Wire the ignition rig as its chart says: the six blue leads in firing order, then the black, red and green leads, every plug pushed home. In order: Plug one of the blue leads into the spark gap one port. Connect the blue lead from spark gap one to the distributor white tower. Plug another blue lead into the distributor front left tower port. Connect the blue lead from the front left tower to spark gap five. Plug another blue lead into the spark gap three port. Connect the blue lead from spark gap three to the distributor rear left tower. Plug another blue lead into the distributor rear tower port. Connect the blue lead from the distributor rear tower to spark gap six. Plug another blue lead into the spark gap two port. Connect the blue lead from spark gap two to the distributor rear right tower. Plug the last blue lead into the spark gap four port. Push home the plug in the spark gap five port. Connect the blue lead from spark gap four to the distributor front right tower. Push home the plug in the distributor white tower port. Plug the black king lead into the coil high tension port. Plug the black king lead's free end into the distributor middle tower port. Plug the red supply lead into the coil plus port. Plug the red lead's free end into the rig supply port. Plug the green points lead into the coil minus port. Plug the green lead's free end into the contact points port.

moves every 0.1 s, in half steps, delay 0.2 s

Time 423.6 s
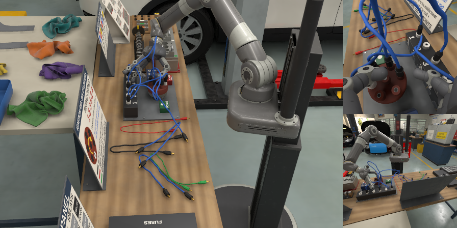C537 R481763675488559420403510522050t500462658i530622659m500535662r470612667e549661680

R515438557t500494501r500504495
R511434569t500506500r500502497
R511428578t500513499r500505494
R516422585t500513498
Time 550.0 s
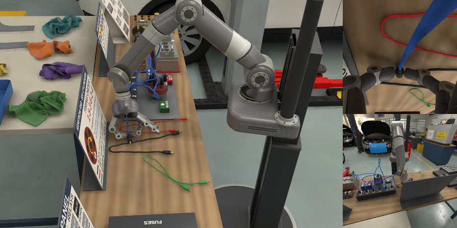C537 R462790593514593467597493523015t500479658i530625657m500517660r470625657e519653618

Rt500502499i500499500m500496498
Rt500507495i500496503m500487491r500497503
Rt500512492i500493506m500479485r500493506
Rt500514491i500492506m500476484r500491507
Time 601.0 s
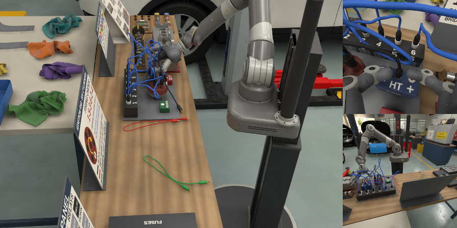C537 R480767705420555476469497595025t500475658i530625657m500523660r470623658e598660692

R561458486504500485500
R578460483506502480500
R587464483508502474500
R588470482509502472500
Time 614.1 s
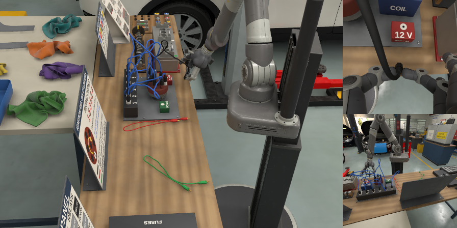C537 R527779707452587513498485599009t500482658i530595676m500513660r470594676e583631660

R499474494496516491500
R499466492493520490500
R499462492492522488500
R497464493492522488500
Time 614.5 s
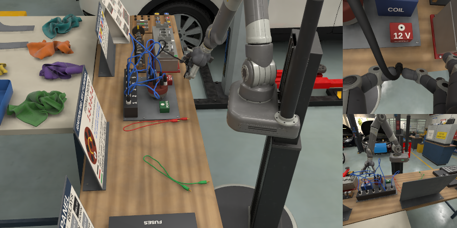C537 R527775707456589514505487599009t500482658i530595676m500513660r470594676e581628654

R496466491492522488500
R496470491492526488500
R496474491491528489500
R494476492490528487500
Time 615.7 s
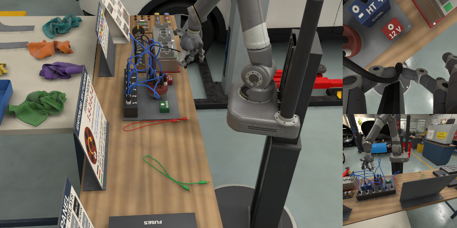C537 R524757700489599509562500578009t500482658i530595676m500513660r470594676e569623630

R473492479492526497500
R470498478495520498500
R477500482497512499500
R487500490498506501500
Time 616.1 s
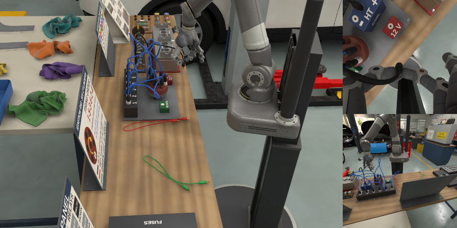C537 R520754697495600503579502562009t500482658i530595676m500513660r470594676e566623629

hold
R500500500
hold
hold
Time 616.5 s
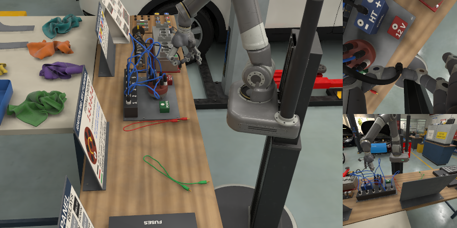C537 R517754694495600502582503557009t500482658i530595676m500513660r470594676e564624628

R493500494
R484500489
R471500480
R464500473502500499500
R458498470
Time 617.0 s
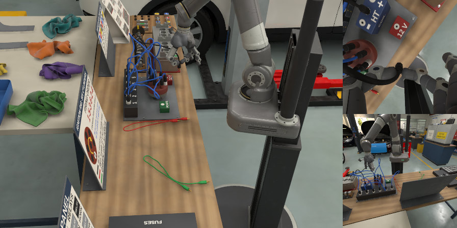C537 R515754693495600502582503557009t500482658i530595676m500513660r470594676e564624628

R456498469
R456498469
R457500469
R461500471
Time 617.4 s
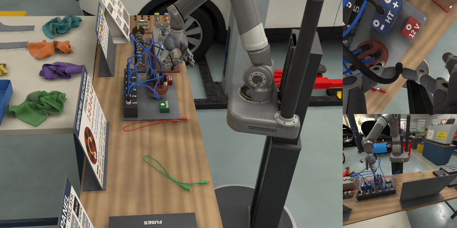C537 R507754687496600503582502557009t500482658i530595676m500513660r470594676e561624626

R464500474t500517490m500474483
R468502477
R470502478
R474504481
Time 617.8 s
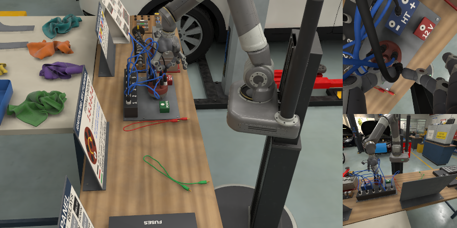C537 R498754680496600503582502557009t500482658i530595676m500513660r470594676e558625624

R477506484
R482508488
R487508490
R490506493
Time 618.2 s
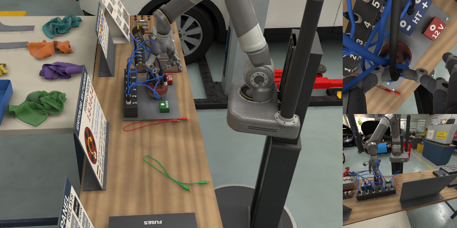C537 R492755676496600503582502557008t500482659i530595676m500514661r470594676e555626623

R494504496
hold
hold
hold
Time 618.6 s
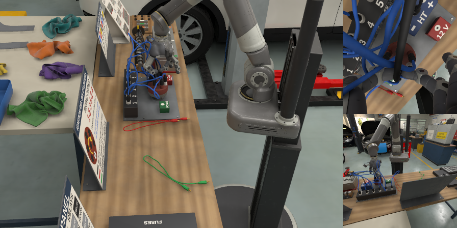C537 R490756675495600503582502557008t500482659i530595676m500514661r470594676e553627622

hold
hold
R499506498
R499510498
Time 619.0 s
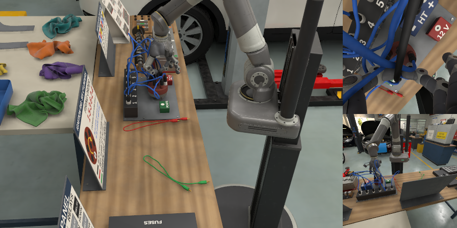C537 R490756675495600503582503557008t500482659i530595676m500514661r470594676e553627622

R499512498
R502512499
R502512499
R502512499
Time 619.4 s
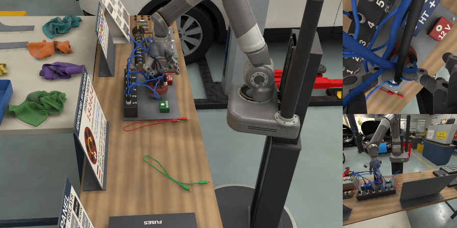C537 R490758675495600502582503557008t500482659i530595676m500514661r470594676e553627623

R502514499
R503514501
R503510501
R502508499
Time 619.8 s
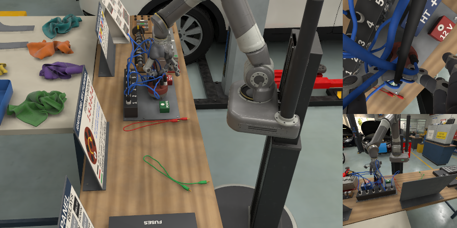C537 R490759674495600502582503557008t500482659i530595676m500514661r470594676e551628623

hold
hold
R502512499
R502520499
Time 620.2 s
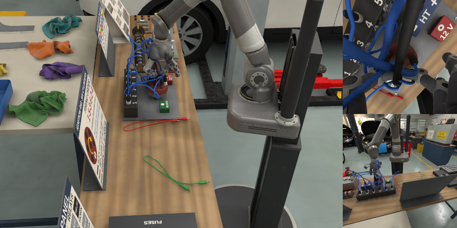C537 R490760675495600502582503557008t500482659i530595676m500514661r470594676e551628623

R501524497
R501526497
R502528499
R502532499
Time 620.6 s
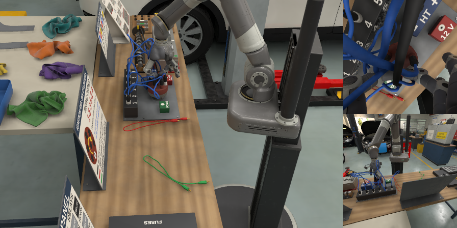C537 R490761675494600502582503557009t500482658i530595676m500514660r470594676e550628624

R502536499
R501540497
R501544497
R502548499
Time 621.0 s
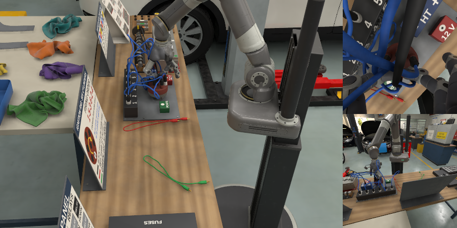C537 R490762675493600503582504557009t500482657i530595676m500514659r470594676e550629624

R499546498
R497544497
R498544495t500517494m500473489
R501544493
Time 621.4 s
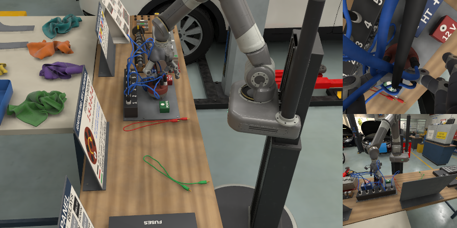C537 R490763675493600503582504557010t500481655i530595676m500515656r470594676e549629624

R506544493
R509544496
R508536503m500472486
R507534506
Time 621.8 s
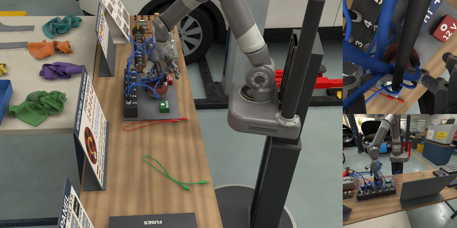C537 R490764674493600503582504557010t500482656i530595676m500515658r470594676e549629624

R501534508
R498534510
R498534505
R501532502
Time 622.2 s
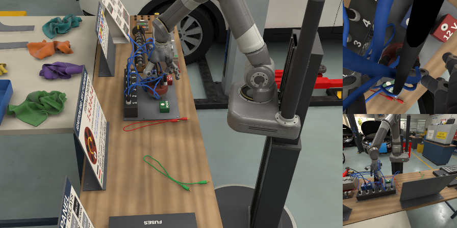C537 R490764674494600502582504557010t500482656i530595676m500515658r470594676e549629624

R501526502
R501516502
R501508502
R501502502
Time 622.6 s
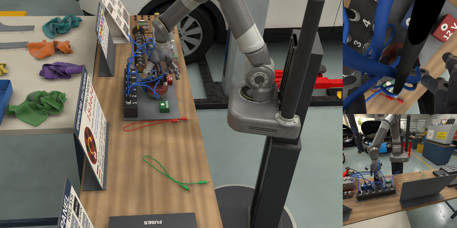C537 R490764674494600502582504557010t500482656i530595676m500515658r470594676e549629624

R499502503
hold
hold
R499504503501500497500t500515491i500503499m500476484r500503499
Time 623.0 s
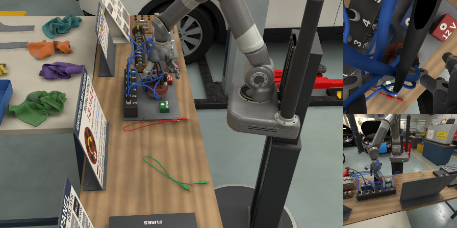C537 R490763674495600502582503557008t500482658i530595676m500514661r470594676e550629624

Rt500506496i500514492m500488492r500514493
Rt500497500i500522487m500503498r500520489
Rt500493501m500509499r500522487
Rt500492501i500516489m500510500r500517488
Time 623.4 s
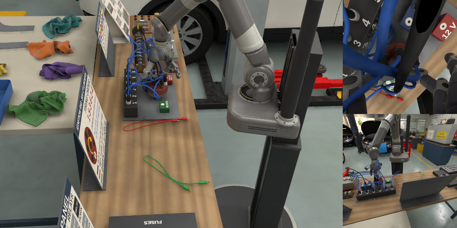C537 R490763674495600502582503557009t500482658i530602673m500514661r470602673e549629624

Rt500492501i500511491m500509501r500512490
R499504498m500503500r500507494
Rt500494500
R497502499
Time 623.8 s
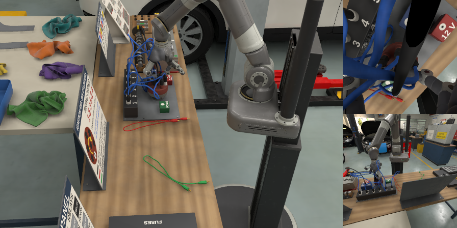C537 R491763675495600502582503557023t500477658i530622660m500523660r470622659e549629624

R497498499t500495501
R497494497m500500501
R497488497t500496502
R497482499
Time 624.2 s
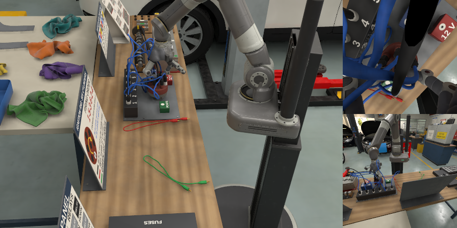C537 R491763675495600502582503557025t500474657i530624657m500523660r470625657e549629624

R499480498t500498502
R498476496
R498468496
R501460497t500500501
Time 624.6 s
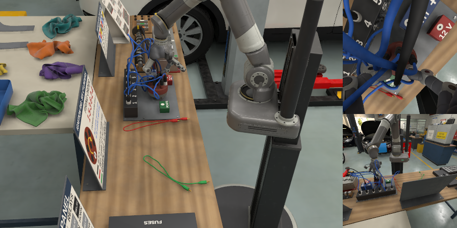C537 R490759675496600502582502557027t500473658i530624657m500523660r470625657e551628623

R505456496t500501500
R510452493
R517448490502498499500t500502499
R533450490503492501500t500502499
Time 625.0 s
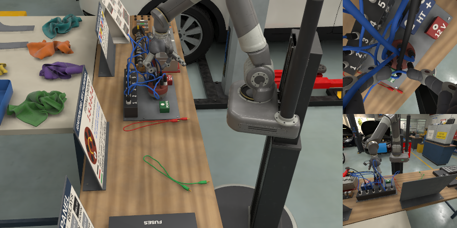C537 R491751674496600503582502557027t500473659i530624657m500523660r470625657e556626621

R553456491503484503500
R569462493503478503500
R577468492504474505500
R568476491503478503500
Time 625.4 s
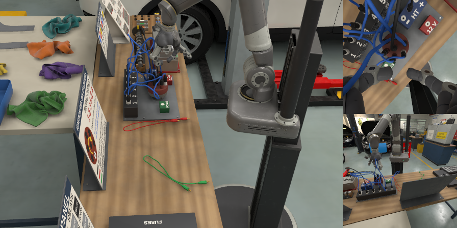C537 R500740672493600505577502564025t500474658i530624657m500523660r470625657e570621619

R548484494503484501500
R525492497502490499500
R509498500
hold
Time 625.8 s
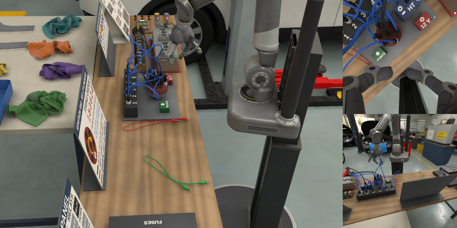C537 R513735670489599506567502575025t500475658i530624657m500523660r470625657e590618618

hold
hold
hold
hold
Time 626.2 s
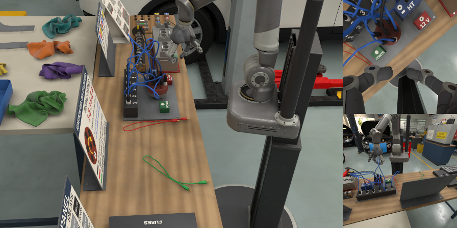C537 R513735671490599506566502575025t500475658i530624657m500523660r470625657e591618617

hold
hold
hold
R503504492499496498500m500501500
R506508484498490496500
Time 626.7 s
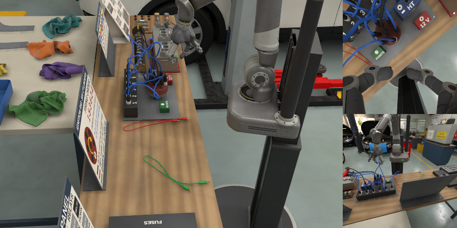C537 R513735670490599506566502575025t500475658i530624657m500523660r470625657e591618617

R512516473498480495500
R518522461497472493500
R519524454496468491500t500499500
R519528450497466488500
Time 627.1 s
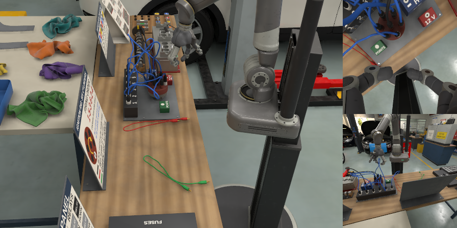C537 R515738666493600504557501582026t500475658i530624657m500524661r470625657e591618617

R519530450499466487500
R518534448499466487500
R517540444499466487500
R512546444501466487500
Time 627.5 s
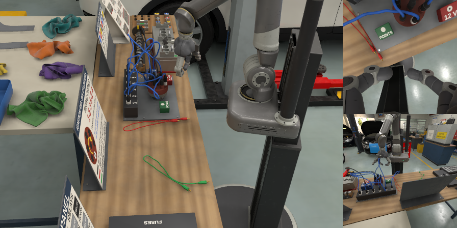C537 R520744655501600502534498594026t500474658i530624657m500524661r470625657e591618617

R510550443501466488500
R510554443504466489500
R508558450504470489500
R506560460502476490500
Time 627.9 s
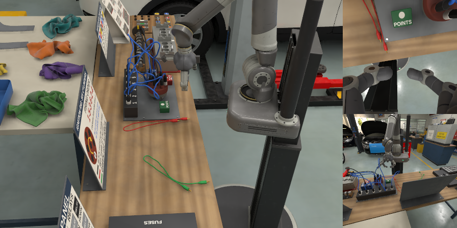C537 R523755643510599504508495600027t500474658i530624657m500524661r470625657e585618616

R503560472503484492500
R503558481502488495500
R503544488501492497500
R501526493501496497500
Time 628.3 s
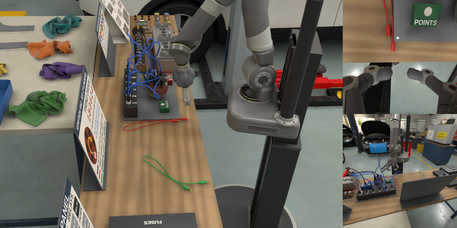C537 R524768635516598510491492599027t500474658i530624657m500524661r470625657e572620613

R501510497
hold
R500500500
hold
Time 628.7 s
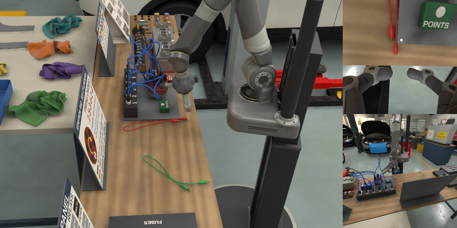C537 R524773633518598511488491599027t500474658i530624657m500524661r470625657e564622611

R500502500
R497512499
R495526498502502499500
R491542495503502497500
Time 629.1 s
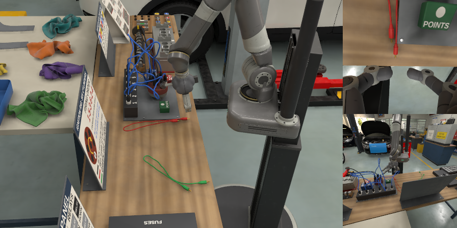C537 R524774633517598511488491599027t500474658i530624657m500524661r470625657e564622611

R490554493503504497500
R493556494
R497550497502502499500
R498538501
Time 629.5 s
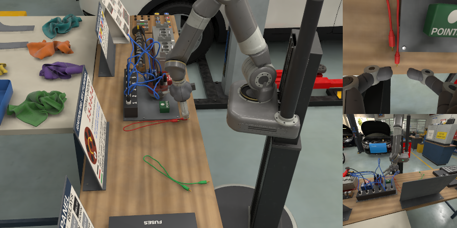C537 R523784632520597512490490599027t500474658i530624657m500524661r470625657e552627610

R498526501
R501516502
R501508502
hold
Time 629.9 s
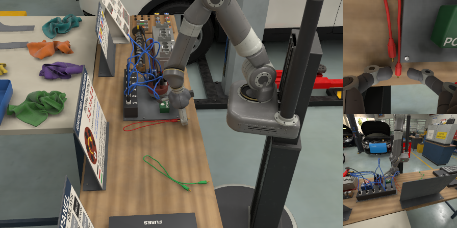C537 R522791632521597512490489599027t500474658i530624657m500524661r470625657e542632609

R500500500
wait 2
Rt500505500m500494500
hold
Rt500505500
Rt500504499m500494499
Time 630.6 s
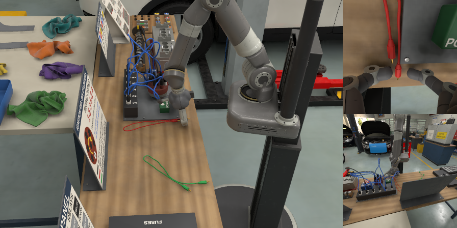C537 R522792632520597512490489599025t500474658i530624657m500523661r470625657e541633609

Rt500503500m500494500
Rt500503500
Rt500504500m500495500
Rt500504500m500494500
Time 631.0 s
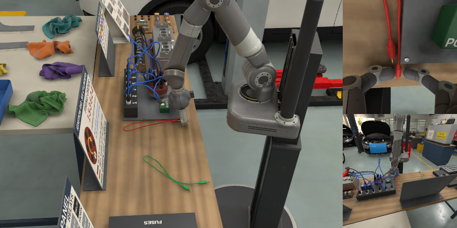C537 R522792632520597512490489599013t500480658i530624657m500516660r470625657e541633609

Rt500500499
Rt500502498m500496497
Rt500503497i500497503m500495496r500496503
Rt500505498i500495504m500494497r500495504
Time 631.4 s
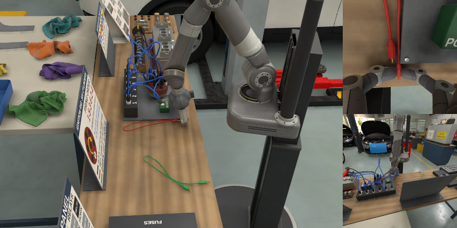C537 R522792632520597512490489599006t500482659i530624657m500511661r470625657e541633609

R500498500i500494505r500495505
R500494500i500496503m500494497r500495504
R502488499t500505497i500496503m500493496r500495504
R502480499t500506497i500495504m500492496
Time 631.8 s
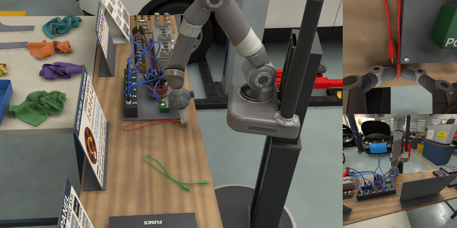C537 R522792632520597512490489599005t500482658i530620661m500511660r470620660e542633609

R501478497i500495504m500491495r500496503
R499478498
R500482500t500507496i500497502m500490494r500496503
Rt500508496i500497502m500489494r500497502
